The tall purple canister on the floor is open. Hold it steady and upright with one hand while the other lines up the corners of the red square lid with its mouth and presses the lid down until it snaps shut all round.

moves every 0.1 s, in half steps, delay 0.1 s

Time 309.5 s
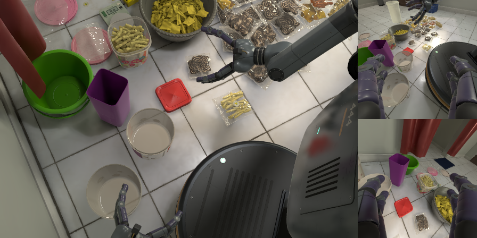C571 R543790410412542520506466594151t522413676i522587676m478587676r478413676e643662396 L499779279534553578591503458151t522588676i522412676m478412676r478588676e558692178

hold
R497496501499498497500 L495492509
R492488502 L487480520
R486482504498496495500 L476468535503500499500
R485480503496494491500 L469462544
R482476504497494489500 L464452553504500497500
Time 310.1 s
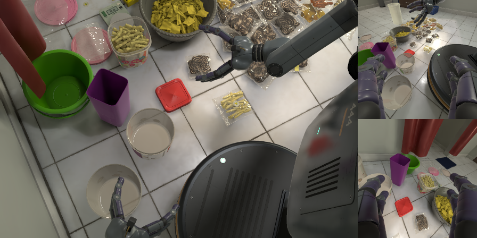C571 R541788411413546518502467594151t522413676i522587676m478587676r478413676e643660398 L495774285534552579591503459151t522588676i522412676m478412676r478588676e556693180

R482476504497492489500 L460444560504500497500
R481474506496490486500 L455440565504500497500
R480474507496490486500 L455440566504500497500
R479474505494490485500 L455440566506500497500
R479472505495488484500 L455440566506498497500
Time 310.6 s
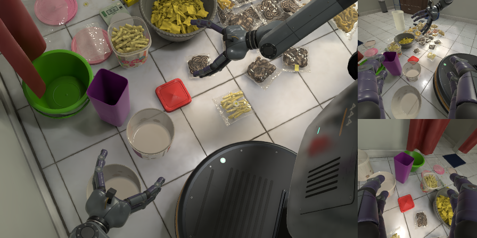C571 R536781412418556509491471595151t522413676i522587676m478587676r478413676e639648407 L484759302535548580591502458151t522588676i522412676m478412676r478588676e547696188

R477470505495488484500 L455440566506498497500
R479474505493488483500 L456440567506500497500
R479474505493488483500 L455440566505500498500
R479474505495488484500 L454440564505498498500
R479474505495490484500 L455440565506498497500
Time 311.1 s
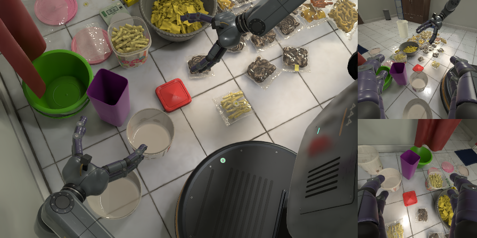C571 R531774413427569497477479595151t522413676i522587676m478587676r478413676e628633417 L471742321536543583591502459151t522588676i522412676m478412676r478588676e535697201

R479472505495490484500 L456440567506500497500
R478472506495488484500 L455440566506500497500
R478474506493488483500 L455440566505498496500
R479474505493488483500 L455438566504498497500
R479472505495488484500 L455438565505498498500
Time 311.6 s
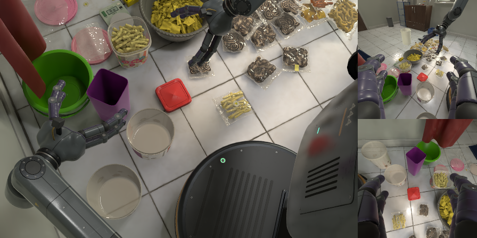C571 R525767414440579487464488593151t522413676i522587676m478587676r478413676e613619423 L459725339538537585591500459151t522588676i522412676m478412676r478588676e522694217

R479472505496490486500 L457440566505498498500
R479476505496492486500 L457440566504500497500
R480478503495492488500 L459442562504500497500
R482478504497492489500 L463450555503498499500
R484478505498494492500e484484500 L469460544502498501500
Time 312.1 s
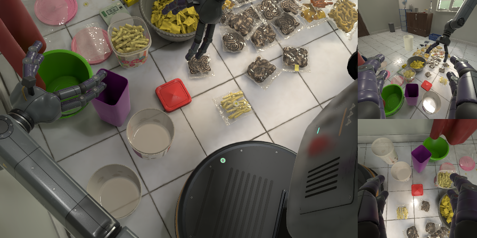C571 R520761415451585479455497589151t522413676i522587676m478587676r478413676e607611424 L447709357539532586591499459151t522588676i522412676m478412676r478588676e509685234

R485482503498496492500e484486500 L475466534502498501500
R490488501498496495500 L484480521
L494490511
hold
L501500498
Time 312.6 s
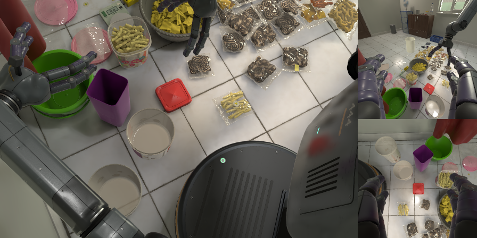C571 R518758415456587476452500588151t522413676i522587676m478587676r478413676e605609424 L443703364539531587591500459151t522588676i522412676m478412676r478588676e504679241

hold
hold
hold
R500502500 L500504500
R500508500e497508501 L500510500e500508500
R500516500e497514501 L500516500e500518500
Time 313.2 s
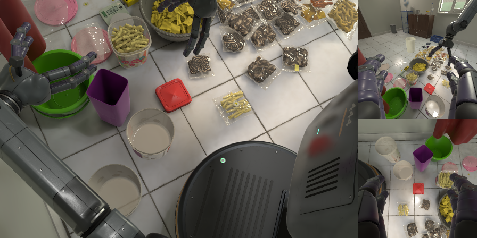C571 R518758415456587476452500588151t522413676i522587676m478587676r478413676e605609424 L443703364538531587592500460151t522588676i522412676m478412676r478588676e504679241

R498524499e498522499 L500522500e501526498
R498528499e500528500 L500528500e500530500
R501534498e500534500 L500534500e500536500
R500540500e500540500 L500540500e500540500
R500546500e500546500 L500546500e500542500
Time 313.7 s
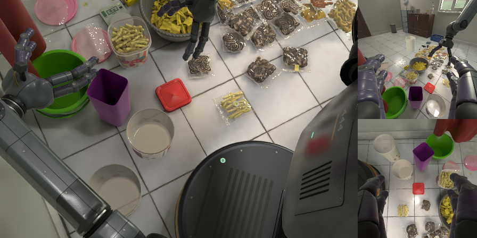C571 R518765415456587476452500588151t522413676i522587676m478587676r478413676e605616424 L443710364538531587592500460151t522588676i522412676m478412676r478588676e504687241

R500550500e502552501 L500550500e500542500
R500550500e502552501 L501550498e502542501
R500544500e500544500 L501542498e502540501
R498538499e500538500 L500538500e500538500
R500536500e500538500 L500538500e500540500
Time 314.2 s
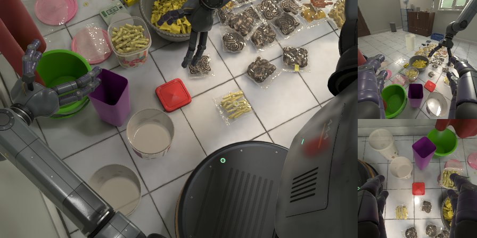C571 R518778415456587476452500588151t522413676i522587676m478587676r478413676e605630424 L443723364538531587592500460151t522588676i522412676m478412676r478588676e504698241

R500538500e500538500 L500540500e500542500
R500542500e500540500 L500540500e500542500
R501542498e500542500 L500542500e500542500
R500542500e500542500 L500542500e500542500
R500540500e500540500 L500540500e500542500
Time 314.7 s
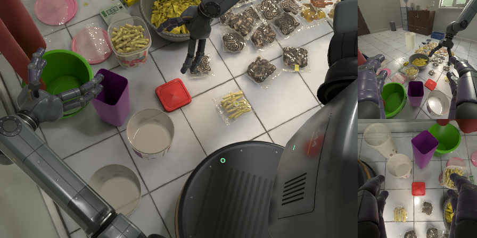C571 R518789415456587476452500588151t522413676i522587676m478587676r478413676e605641424 L443735364538531587592500460151t522588676i522412676m478412676r478588676e504709241

R500542500e500542500 L500540500e500542500
R500540500e500540500 L501540498e501542498
R500540500e500538500 L501540498e501540498
R500538500e500538500 L500538500e500538500
R501538498e500538500 L500538500e500538500
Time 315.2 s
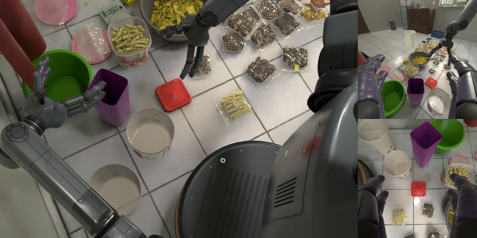C571 R518801415456587476452500588151t522413676i522587676m478587676r478413676e605652424 L443746364538531587592500460151t522588676i522412676m478412676r478588676e504721241

R500538500e500538500 L500538500e500538500
R500538500e500538500 L500538500e500538500
R500538500e500538500 L500538500e500540500
R500538500e500538500 L500538500e500542500
R500542500e500542500 L500542500e500542500
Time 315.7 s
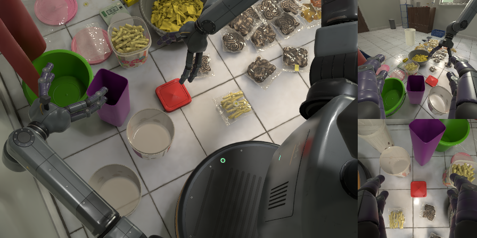C571 R518812415456587476452500588151t522413676i522587676m478587676r478413676e605663424 L443757364538531587592500460151t522588676i522412676m478412676r478588676e504732241

R500540500e500540500 L500542500e500542500
R500542500e500542500 L500542500e500542500
R500544500e500544500 L501542498e500542500
R500540500e500540500 L501540498e500540500
R500536500e500536500 L498538499e500538500
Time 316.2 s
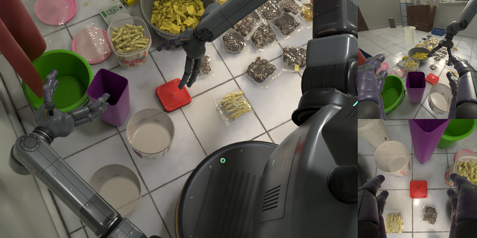C571 R518823415456587476452500588151t522413676i522587676m478587676r478413676e605675424 L443768364538531587591500460151t522588676i522412676m478412676r478588676e504743241

R498538499e500538500 L498538499e500538500
R501538498e500538500 L500538500e500540500
R500540500e500540500 L502540501e500542500
R500540500e500540500 L500540500e500542500
R502542501e500542500 L500542500e500542500
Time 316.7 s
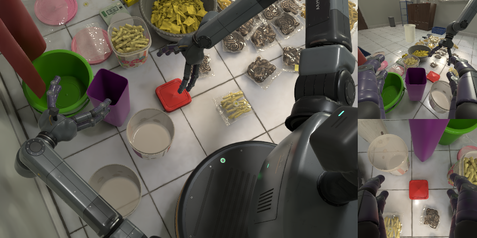C571 R518834415456587476452500588151t522413676i522587676m478587676r478413676e605686424 L443779364538531587591500460151t522588676i522412676m478412676r478588676e504754242

R500542500e500542500 L500540500e500542500
R500542500e500542500 L500542500e500542500
R500542500e500542500 L500542500e500542500
R500542500e500542500 L500542500e500542500
R500542500e500540500 L500542500e501542498
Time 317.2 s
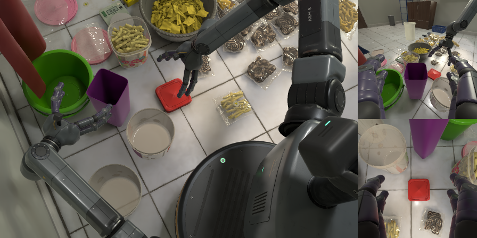C571 R518846415456587476452500588151t522413676i522587676m478587676r478413676e605697424 L443791364538531587592500460151t522588676i522412676m478412676r478588676e504766242

R500538500e500538500 L500538500e501542498
R500532500e498532499 L501532498e499542497
R501526498e498524499 L501526498e499538497
R498520499e498520499 L500522500e498528499
R497514501 L500514500e500516500
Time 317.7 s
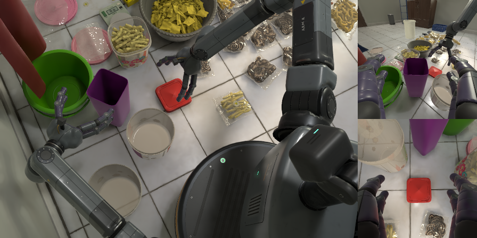C571 R518856415456587476452500588151t522413676i522587676m478587676r478413676e605707424 L443801364538531587592500460151t522588676i522412676m478412676r478588676e504777241

R502508501 L500508500
hold
hold
hold
R500504500 L500504500
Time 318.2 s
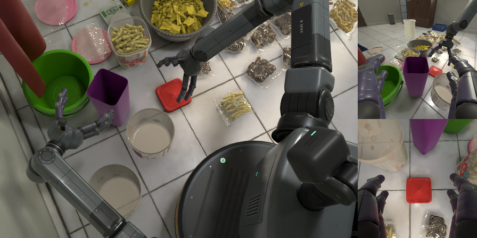C571 R518858415456587476452500588151t522413676i522587676m478587676r478413676e605709424 L443803364538531587592500460151t522588676i522412676m478412676r478588676e504779241

R500514500e500512500 L500514500e500514500
R500526500e498526499 L500526500e500530500
R498540499e500538500 L500540500e500540500
R498548499e502550501 L500548500e500542500
R500552500e502554501 L500552500e502542501
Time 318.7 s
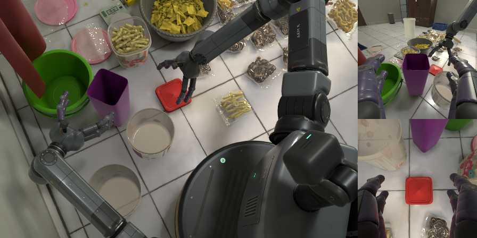C571 R518865415456587476452500588151t522413676i522587676m478587676r478413676e605714424 L443810364538531587592500460151t522588676i522412676m478412676r478588676e504785241

R500546500e502546501 L500546500e502542501
R500540500e500540500 L500540500e500542500
R501542498e500540500 L501542498e500542500
R500542500e500540500 L500542500e500540500
R500538500e500538500 L500538500e500540500
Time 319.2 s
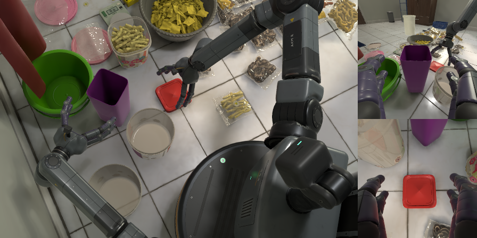C571 R518877415456587476452500588151t522413676i522587676m478587676r478413676e605728424 L443823364538531587591500460151t522588676i522412676m478412676r478588676e504796241

R500538500e500538500 L500536500e500540500
R500540500e500540500 L500540500e500540500
R500540500e500538500 L500540500e500540500
R500534500e500534500 L500534500e499540497
R500524500e498522499 L500524500e499538497
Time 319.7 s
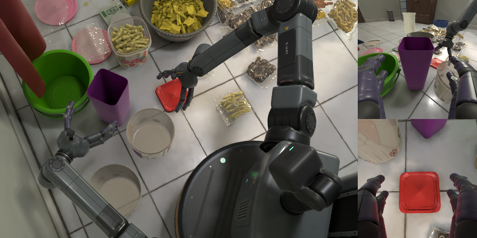C571 R518888415456587476452500588151t522413676i522587676m478587676r478413676e605739424 L443833364538531587592500460151t522588676i522412676m478412676r478588676e504807241

Re498510499
hold
hold
hold
hold
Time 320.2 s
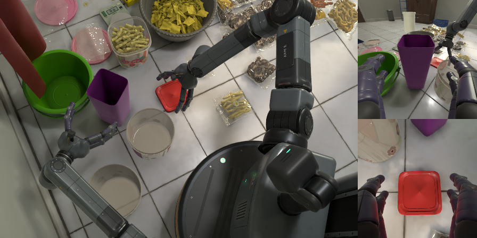C571 R518890415456587476452500588151t522413676i522587676m478587676r478413676e605741424 L443835364538531587592500460151t522588676i522412676m478412676r478588676e504812241

R499512502
R497524505
R499530506
R500526504t500501500i500499500m500499500r500501500
R501524503t500502501i500497501m500497501r500503501e487514502
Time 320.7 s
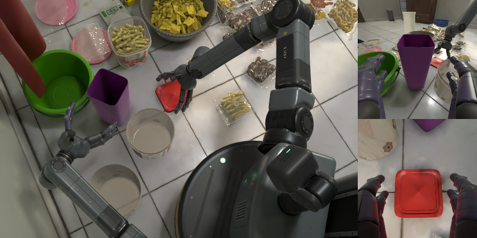C571 R518895416456587476452500588151t522413676i522587676m478587676r478413676e606747424 L443835364538531587592500460151t522588676i522412676m478412676r478588676e504812241

R499520502502502501500t500507502i500490503m500490503r500510503
R497512501t500503501i500496501m500496501r500504501
R501506498t500507502i500490503m500490503r500511503
Rt500508502i500488503m500485504r500516504 L500502500
Rt500511502i500484503m500481504r500521505
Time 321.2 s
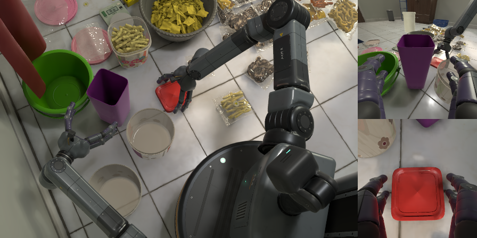C571 R517898417456587477453500588139t522420678i522578679m478583677r478415676e603749424 L443835364538531587592500460151t522588676i522412676m478412676r478588676e504813241

Rt500508501i500487502m500479504r500522505
Rt500506500i500491500m500479503r500523504
Rt500504500i500494500m500481503r500522504
Rt500504499i500495499m500481502r500522503
Rt500505499i500495499m500481502r500522502
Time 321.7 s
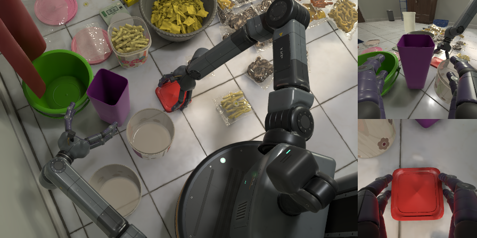C571 R517898417456587477453500588110t522432680i522561681m478576678r478421678e603749424 L443835364538531587592500460151t522588676i522412676m478412676r478588676e504813241

Rt500505499i500495499m500480501r500524502
Rt500505499i500495499m500478501r500525502
Rt500505499i500495499m500476501r500526502
Rt500504499i500496498
R504508497499500502500t500491498i500512497m500501499r500502500
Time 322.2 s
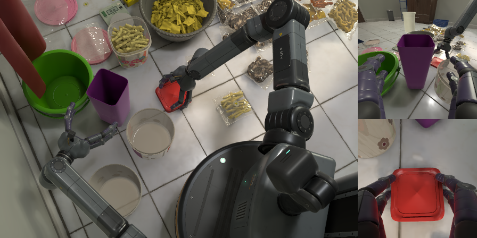C571 R517898417456587477453500588093t522440678i522553679m478574677r478423676e603749424 L443835364538531587592500460151t522588676i522412676m478412676r478588676e504813241

R504498497t500499498i500504497m500502499r500499500 L502508508
R504486497t500506499i500501498m500502500e505488498 L506520519
R497470496i500498499e501472498 L508526527
R494458499t500496500m500496501r500503501e499462497 L510522531503500499500
R494458499t500497500i500494500m500489502r500510502 L510522531
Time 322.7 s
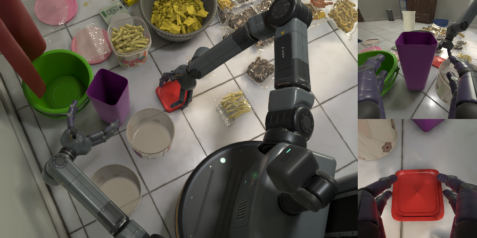C571 R517894416456587477453500588093t522444676i522556676m478577676r478421676e604746424 L444840368539531587591500459151t522588676i522412676m478412676r478588676e504811244

R494452499500498500500t500503500i500486499m500482502r500517503 L510524531500500500500
R487440499500494500500t500499500i500499500m500498500r500502500 L514518537
R485436499498492499500t500505499m500495498r500505498 L517520539
R480428496498490499500m500493498r500505497 L518518542t500496500i500503500m500503500r500497500
R472414496500486500500t500499500r500508499e504446489 L519516545t500496501i500506502m500506502r500494502
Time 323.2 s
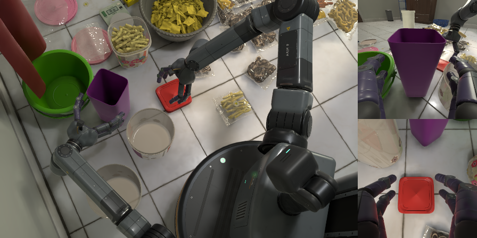C571 R514878416456586475449500586090t522443676i522553676m478564676r478433677e604734423 L448846378539530587591500459151t522587676i522412676m478412676r478588676e505809252

R466402495501482498500t500500501m500495500r500511500 L520516543t500499500i500501500m500501500r500499500
R463398496499480497500t500501500m500496500r500506500 L516514534t500499501i500503501m500503501r500497501
R462400495498480499500r500505500 L510508524t500495501i500508502m500508502r500492502
R462398495498478499500t500501500i500496500m500495500r500504500e513474489 Lt500495499i500504499m500504499r500496499
R462396495498478499500t500506500i500488499m500487500r500512500e508478490 L501500503500500500500t500490499i500508499m500508499r500492499
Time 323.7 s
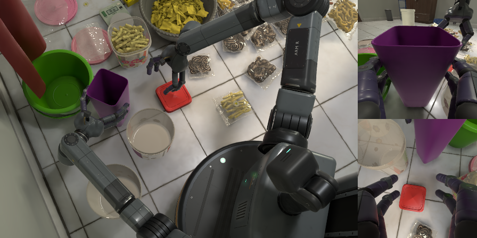C571 R505851414462587468435499576090t522445676i522554676m478555676r478444676e607721419 L452849387539530587591500459142t522581677i522420678m478420678r478580678e506805260

R461398497500476500500t500501500i500501500m500500501r500501500e508486493 Lt500491499i500507498m500507498r500493498
R461400497500476500500t500499500m500503500e506494497 Lt500492500i500509499m500509499r500491499
R461398497498478499500e502500501 Lt500494500i500510500m500510500r500490500
R457406495498478499500e493508505 Lt500494500i500498500m500511500r500489500
R447424493500480500500e472516510 Lt500502501i500506501m500505501r500495501
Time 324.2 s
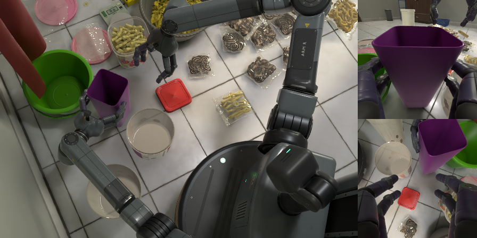C571 R494823413469587461421500561089t522446676i522554676m478554676r478446676e609717417 L452849387539530587591500459122t522571676i522430676m478431676r478569676e506805260

R438442493500482500500e452512508 Lt500497502i500515502m500512502r500488502
R435464494497486501500e435498503 Lt500491502i500524502m500521502r500481502
R438488493497490501500e427488496 Lt500489501i500520501m500519501r500479501
R439500491500490500500e425486491 Lm500517501r500478501
R436506492501490503500e420490488
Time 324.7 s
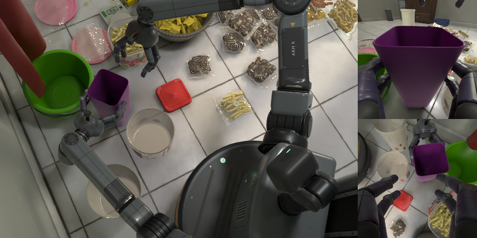C571 R478813411476587456413501549090t522445676i522554676m478554676r478446676e594717418 L452849387539530587591500459120t522571677i522432677m478433676r478569676e506805260

R431512492501492503500e423504490
R439516491499494502500
R451514494499494502500
R468508496
hold
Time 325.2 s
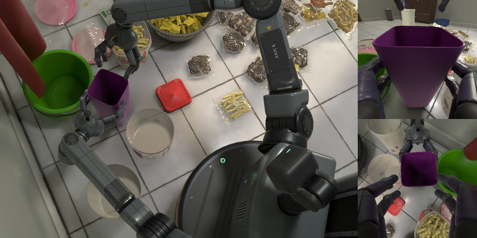C571 R462815408480587454409501541090t522445676i522554676m478554676r478446676e574718415 L452849387539530587591500459120t522571677i522432676m478433676r478569676e506805260

hold
R499500502
hold
hold
hold
R519504506500502500500t500492500i500509500m500508500r500491500
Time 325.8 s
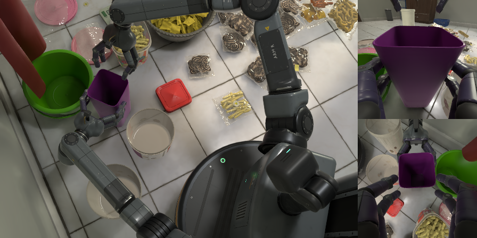C571 R461816408479586454409500542090t522445676i522554676m478554676r478446676e572718414 L452849387539530587591500459120t522571677i522432676m478433676r478569676e506805260

R539510512500506500500t500483500i500517500m500517500r500483500
R555514516500508500500t500477500i500524500m500524500r500476500e565512519
R564518517500510500500t500475500i500525500m500521501r500478501e577518522
R569524520500514500500t500486500i500517499m500518499r500482499
R572530519501516498500t500493500r500491499
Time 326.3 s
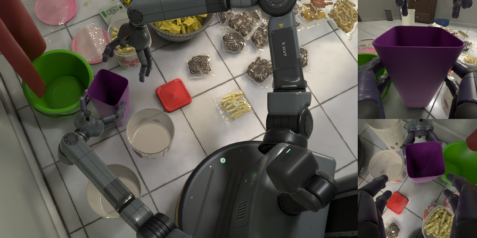C571 R474819412475586456413499549147t522416676i522583677m478581677r478418677e586720418 L452849387539530587591500459120t522571677i522432676m478433676r478569676e506805260

R565534515501516498500t500496499
R558538511501514498500i500501500m500501500r500499500
R552538510501514498500t500499500
R551546507500516500500
R553558507500518500500
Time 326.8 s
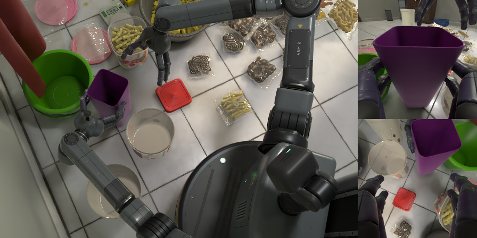C571 R490829416469587461421499561151t522411676i522588676m478588676r478412676e606727421 L452849387539530587591500459120t522571677i522432676m478433676r478569676e506805260

R553572507501520498500t500501500
R550580505501522498500e501480494
R545588502501524498500e495488497
R539590499501524498500e492504502
R536592497500522500500e490516506
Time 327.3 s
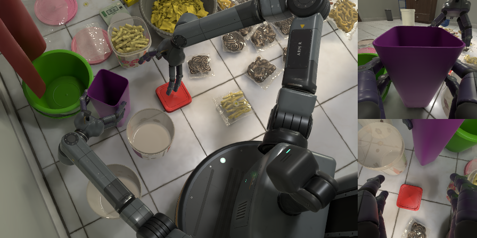C571 R503851418462587468435500576151t522412676i522588676m478587676r478412676e610724420 L452849387539530587591500459120t522571677i522432676m478433676r478569676e506805260

R535592494500520500500e486522508
R536592497500520500500e484528509
R533590498502518501500e488534509
R531586497502514501500e488540509
R526572498502508501500
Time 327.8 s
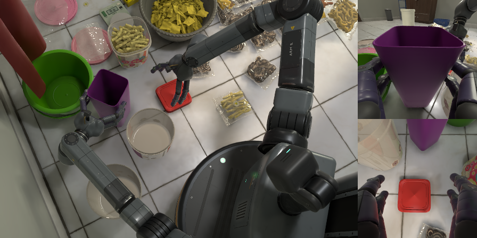C571 R513877417457587475450500587151t522412676i522588676m478587676r478412676e607732422 L452849387539530587591500459120t522571677i522432676m478433676r478569676e506805260

R525562500500504500500
R518548501
R512534500
R506514501
hold
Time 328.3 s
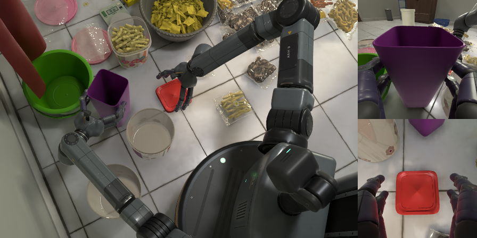C571 R518890417456587476452500588151t522412676i522588676m478587676r478412676e610745423 L452849387539530587591500459120t522571677i522432676m478433676r478569676e506805260

R500498500
hold
R499504497
R499516497
R502526496
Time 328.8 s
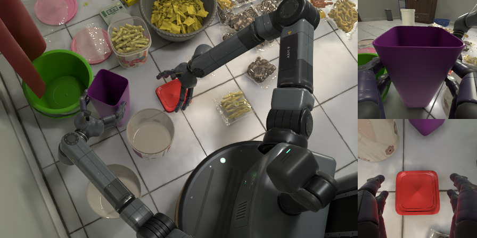C571 R518891416456587476452500588151t522412676i522588676m478587676r478412676e610745423 L452849387539530587591500459120t522571677i522432676m478433676r478569676e506805260

R501524498
R501520503
R501520503t500501501i500498501m500498501r500502501
R500520500t500506502i500492503m500492503r500508503
R498516499t500501500i500499500m500498500r500501500
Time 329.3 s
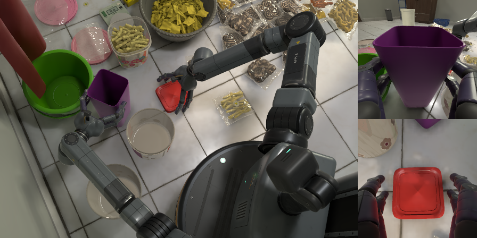C571 R518898416456587476452500588151t522413676i522587676m478587676r478413676e622762420 L452849387539530587591500459120t522571677i522432676m478433676r478569676e506805260

Rt500505501i500493502m500492502r500507502
Rt500507502i500488503m500487504r500514504
Rt500513503i500481504m500480505r500521505
Rt500511502i500484503m500479504r500522505
Rt500507501i500489502m500480504r500522505
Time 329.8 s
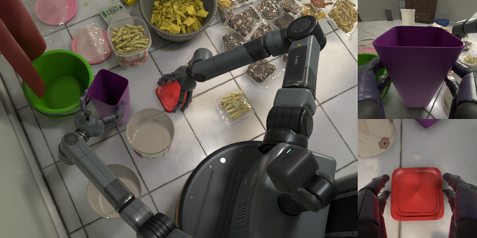C571 R517898417456587477452500588125t522426679i522569681m478580678r478417677e624766419 L452849387539530587591500459120t522571677i522432676m478433676r478569676e506805260

R504510497t500504500i500494500m500482502r500520503
Rt500503500i500495500m500483502r500520503
Rt500504499i500496499m500482502r500521502
Rt500505499i500495499m500481502r500522502
Rt500505499i500495498m500479501r500523502
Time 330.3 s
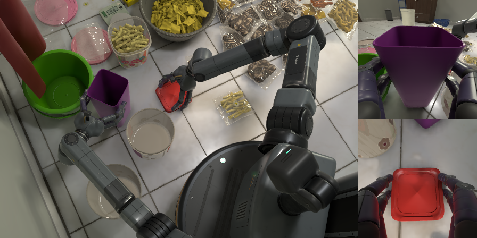C571 R517898416456587477452500588106t522434679i522559681m478575678r478423678e624766419 L452849387539530587591500459120t522571677i522432676m478433676r478569676e506805260

Rt500505499i500495498m500478501r500524502
Rt500504499m500477501r500524502
Rt500502499i500499499m500478501
Rt500489498i500518497m500496499r500506499
Rt500488498m500496499r500507499
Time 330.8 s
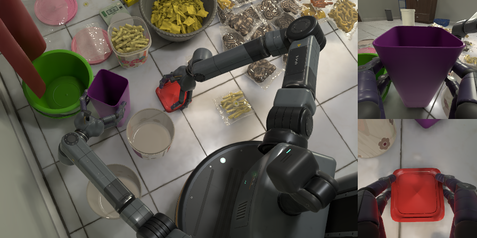C571 R517898416456587476452500588094t522440678i522553679m478575676r478423676e624766419 L452849387539530587591500459120t522571677i522432676m478433676r478569676e506805260

Rm500495499r500508499
Rm500494501r500509501
R504506500m500493502r500510502
Rt500510500i500494500m500494502r500507502
Rt500512500i500489500m500495502r500506502
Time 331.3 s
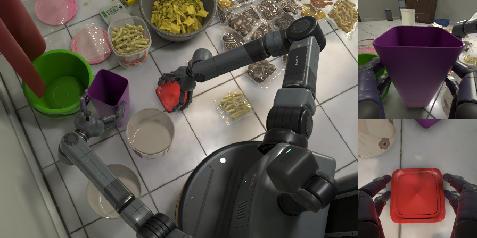C571 R517898416456587476452500588123t522429676i522571676m478576675r478423674e624767418 L452849387539530587591500459120t522571677i522432676m478433676r478569676e506805260

Rt500509500i500489500m500496501
Rt500504500i500489500r500506502
Ri500496500m500497501r500505502
Rt500502500i500496500
Rt500503500
